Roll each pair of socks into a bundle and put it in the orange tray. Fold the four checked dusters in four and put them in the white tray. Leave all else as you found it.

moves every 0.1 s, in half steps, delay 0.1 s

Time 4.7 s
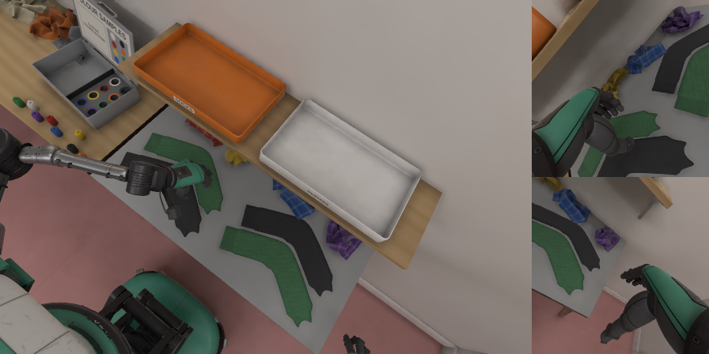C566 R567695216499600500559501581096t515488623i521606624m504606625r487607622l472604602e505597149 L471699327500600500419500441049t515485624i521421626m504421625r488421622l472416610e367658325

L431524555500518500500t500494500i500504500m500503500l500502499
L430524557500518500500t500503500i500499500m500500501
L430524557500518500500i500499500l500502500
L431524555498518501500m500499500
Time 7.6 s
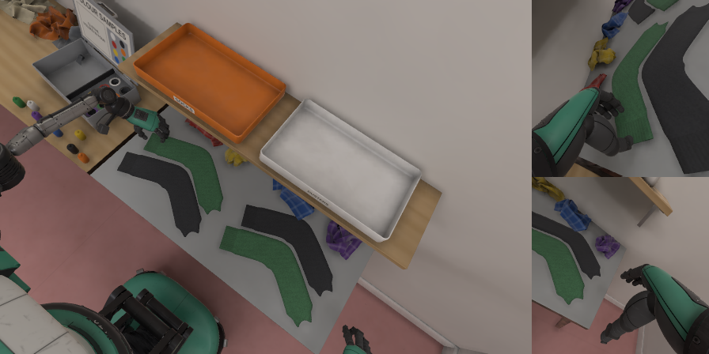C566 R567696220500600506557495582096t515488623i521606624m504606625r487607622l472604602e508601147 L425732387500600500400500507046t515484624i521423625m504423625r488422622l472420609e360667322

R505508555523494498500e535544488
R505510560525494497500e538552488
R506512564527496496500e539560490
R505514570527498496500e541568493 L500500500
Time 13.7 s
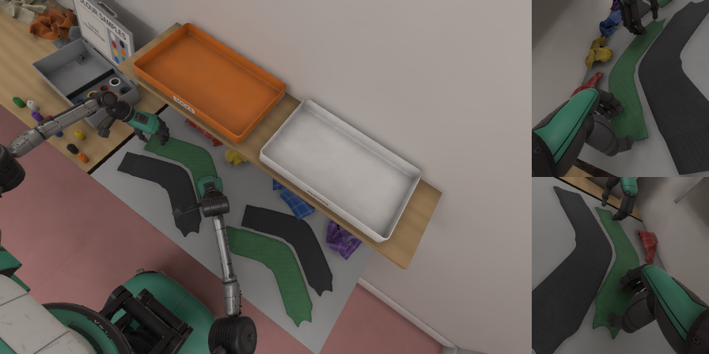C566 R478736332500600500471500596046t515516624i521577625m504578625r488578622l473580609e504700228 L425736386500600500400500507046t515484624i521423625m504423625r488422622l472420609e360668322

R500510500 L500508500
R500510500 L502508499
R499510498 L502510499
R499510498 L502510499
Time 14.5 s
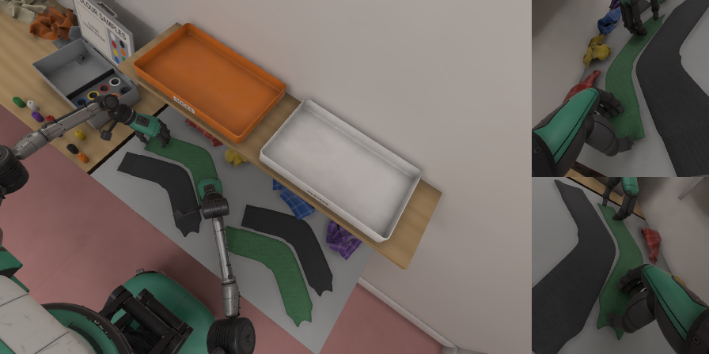C566 R477740332500600500471500596046t515516624i521577625m504577625r488578622l473580609e503701228 L425739386501600500400500507046t515484624i521423625m504423625r488422622l472420609e361670321

hold
R500498500
Lm500499500
Lt500499501i500499500
hold
R500502500 L497500500
R500504500 L497502500
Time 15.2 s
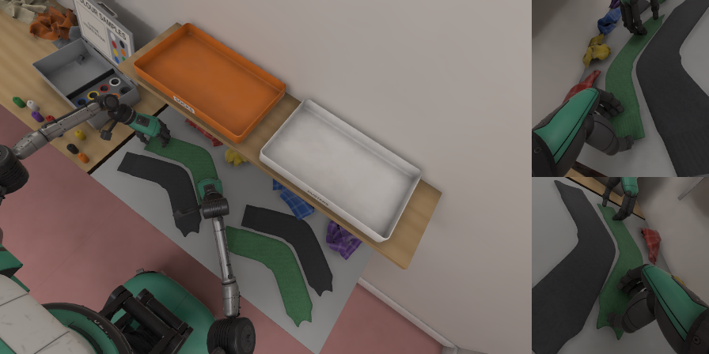C566 R477740332500600500471500596046t515516624i521577625m504577625r488578622l473580609e504701228 L425739386500600500400500507046t515484625i521423625m504423625r488422622l472420609e361670321

R500506500 L500504500
R500506500 L500504500
R500506500 L500506500
R500506500 Lt500501499
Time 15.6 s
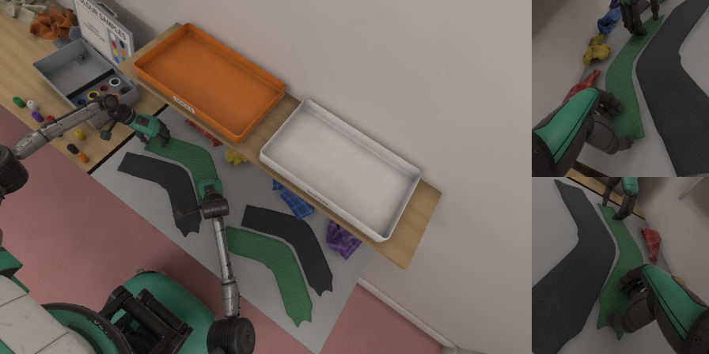C566 R477740332500600500471500596046t515516624i521577625m504577625r488578622l473580609e503702228 L425739386500600500400500507045t515483625i521422625m504422625r488422622l472420609e361670321

R500508500
Li500501500
Ri500501501 Lt500501500m500500501
Rt500501501
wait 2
Lm499500500
hold
Rt500505500i500495500m500497501r500496500l500495500 Lt500497500i500504500m500504500r500504500l500505500
R500508500t500506499i500494499m500495500r500495500l500494500 Lt500496500i500505500m500505500r500505500l500506500
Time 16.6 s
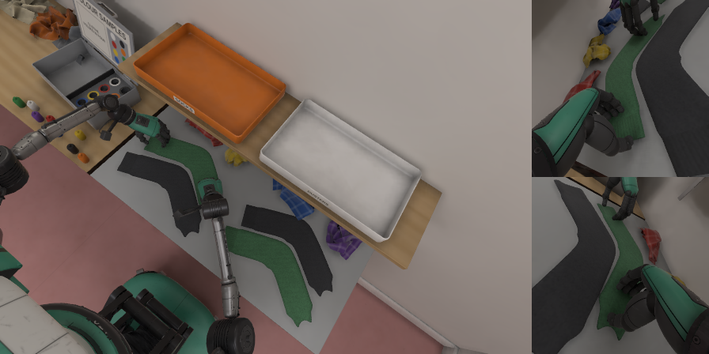C566 R477740332500600500471499596046t515516625i521577626m504577625r488578622l473580609e503702228 L425739386501600501400501507046t515484624i521423625m504423625r488422622l472420609e361670321

Ri500494500m500495500r500495500l500494500 Lt500496500i500505500r500505500l500506500
R502506499t500506500i500494500m500494500r500495500l500494500 Lt500496500i500505500m500505500r500505500l500506500
R500506497t500504500i500495500m500495500r500495500l500495500 Lt500496500i500505500m500505500r500505500l500506500
Rt500504500i500494500m500495500r500495500l500495500 L497506500i500505500r500505500l500505500
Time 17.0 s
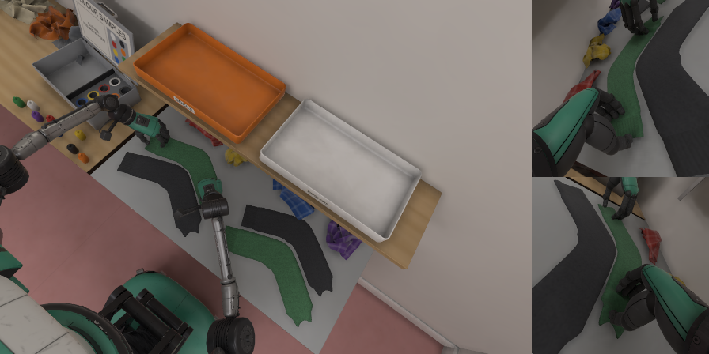C566 R477740332500600501471499596034t515522624i521571626m504572625r488572622l472572609e503702228 L425739386501600500400501507037t515480624i521428625m504428625r488428622l472428609e361670321

Rt500505500i500494500m500495500r500495500l500495500 Lt500496500i500505500m500505500r500505500l500505500
R502508499i500494500m500495500r500495500l500495500 Lt500496500i500505500m500505500r500505500l500505500
Rt500505500i500493500m500495500r500495500l500495500 Lt500496500i500505500r500505500l500505500
R502508499t500505500i500494500m500495500r500495500l500495500 L500508500t500496500i500505500m500505500r500505500l501505500
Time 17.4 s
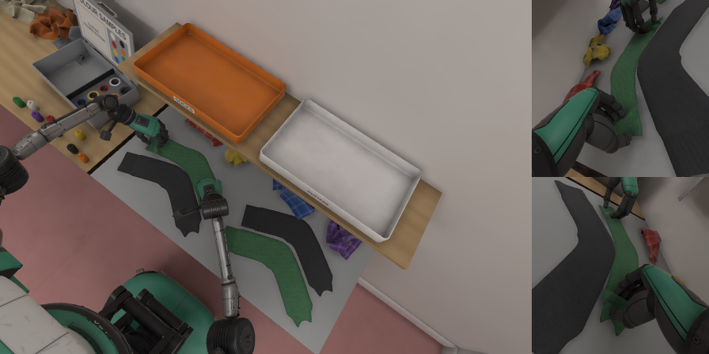C566 R477740332500600501471499596023t515527625i521564626m504566625r488566622l472566609e503702228 L425739386501600500400501507027t515476624i521434625m504434625r488434622l472434609e361670321

Rt500505500i500493500m500495500r500495500l500495500 Lt500496500i500505500m500505500r500505500l501505500
Rt500505500i500493500m500494500r500494500l500495500 L498506501t500496500i500505500m500505500r500505500l500505500
R502508499t500505500i500492499m500494500r500494500l500495500 Lt500496500i500506500m500505500r500505500l500505500
Rt500505500i500491499m500494500r500494500l501495500 Lt500495500i500506500m500505500r500505500l500505500
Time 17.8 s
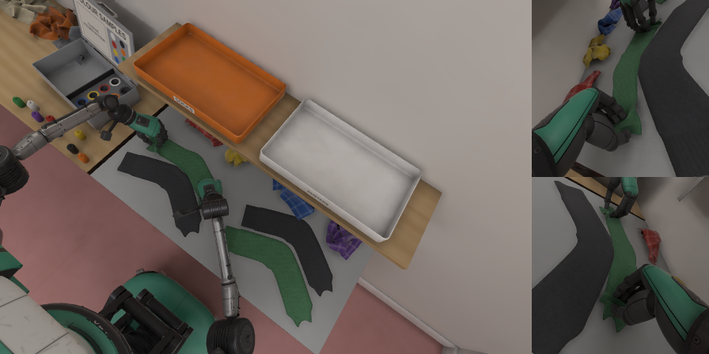C566 R477740332500600501471499596013t515531625i521558626m504561626r488560622l472560609e503702228 L425739385501600500400501507019t515473624i521439626m504439625r488440622l473440609e361670321

R502506499t500506499i500492498m500494499r500494500l501495500 Lt500495500i500506500m500505500r500505500l500505500
Rt500506499i500493498m500494499r500494500l500495500 Lt500495500i500507499m500505500r500506500l500505500
R502508499t500506500m500494500r500494499l500495500 L496508501t500495500i500508499m500506500r500506500l500505500
Ri500499500m500495500r500495499l500496500 Lt500495500i500507499m500506500r500506500l500504500
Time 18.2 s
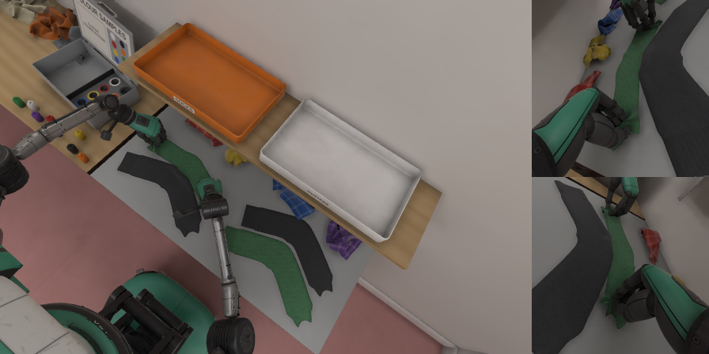C566 R477740332500600501471499596001t515536625i521551626m504554625r488553622l473554609e503702228 L425739385501600500400501507008t515467624i521444626m504444626r488446622l472446609e361670321

Rt500501500m500494500 Lt500494500i500507498m500506500
R502508499t501515495i499491497m500495498 Lt501493499m500506499
Rt504532486i498482492m501491495 L497508502m500502499
Rt506545474i497475487m501488492 Lt503476491i498515494m501507496
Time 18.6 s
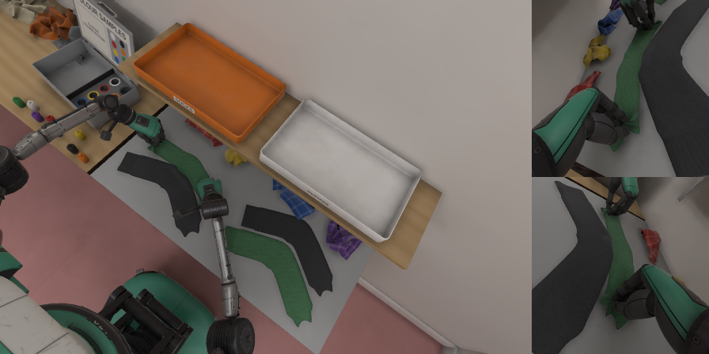C566 R477740332500600501471499596000t515537626i521551626m504550627r487548621l472549609e503702228 L425739385501600500400501507002t514466625i522448626m504449626r488453622l472451609e361670321

Rt507545473i497474486m501487492 Lt505461481i497523490m502511494
Rt507543473 L497506502t507455473i496528486m502514492
Lt507454473i495527486
hold
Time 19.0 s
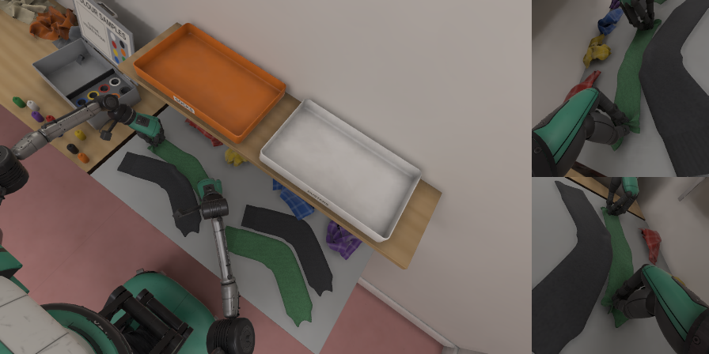C566 R477740332500600501471499596000t514542624i521549625m505551626r488547621l472549609e503702228 L425739386501600501400501507000t515464625i521449626m506449626r488453622l472451609e361670321

hold
hold
L498508501
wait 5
L497506500
hold
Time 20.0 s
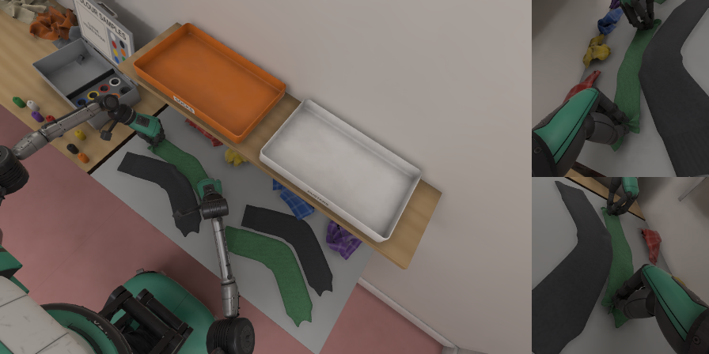C566 R477740332500600501471499596000t514542624i521549625m505551626r488547621l472549609e503702228 L425739385501600501400500507000t515464625i522449626m503450625r488453622l472451609e361670321

hold
L497508502
hold
hold
L498506501
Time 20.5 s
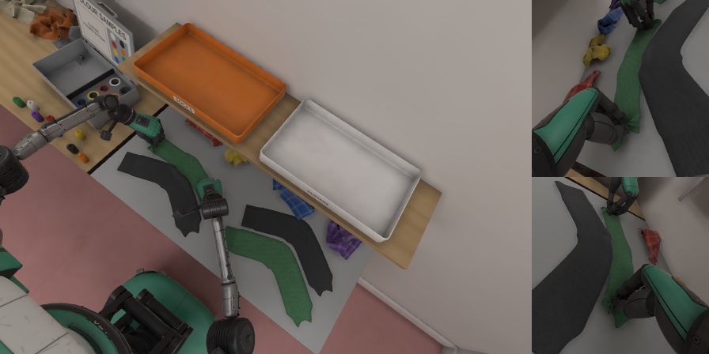C566 R477740332500600501471499596000t514542624i521549625m505551626r488547621l472549609e503702228 L425739385501600500400500507000t515464625i522449626m503450625r488453622l472451609e361670321

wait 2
R503498515 L511498505
R503486532 L525486507
R502468535 L528468498
R503450525 L520452483
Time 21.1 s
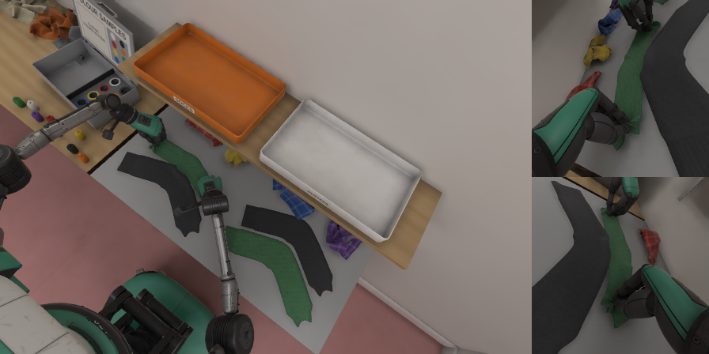C566 R477739334500600500471500596000t514542624i521549625m505551626r488547621l472549609e502700231 L427739386500600500400500507000t515463625i522449626m503452625r488453622l472451609e363670322

R505442504 L508444465
R506440481 L500442451
R512446462 L503446444
R518452449 L510450444
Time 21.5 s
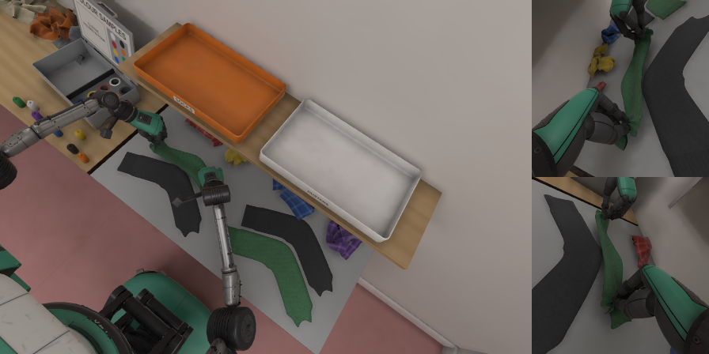C566 R478729337500600500471500596000t514543624i521549625m505551626r488547621l472549609e504696234 L430729381500600501400500507000t515463625i522449626m503452625r488453622l472451609e355665321

R521456439e546500461 L517454444
R521456436e546496458 L519456443
R526462436 L523462442
R531468439 L531466444
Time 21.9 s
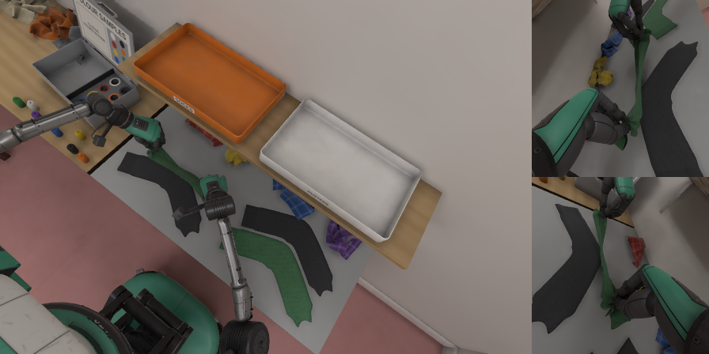C566 R482717324500600501471500596000t513543624i521549625m505551626r488547621l472549609e512697225 L433717367500600501400500507000t515463625i522449626m503452625r488453622l472451609e346660318

R543480443 L544478447
R555490449 L556490454e517496510
R563498451 L564498455498500501500
R566500451 L567498456
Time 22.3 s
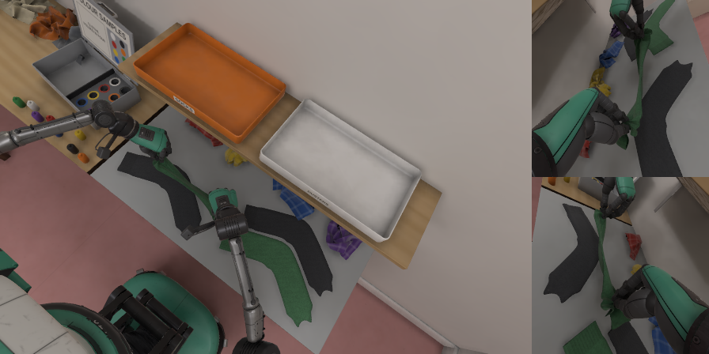C566 R491712312500600500471500596000t513543624i521549625m505551626r488547621l472549609e519697215 L442712356501600500400500507000t515463625i522449626m503452625r488453622l472451609e346659318

R564500452 L566500454
R563500451 L566498454
R563500451 L566500454
R564500452 L566500454
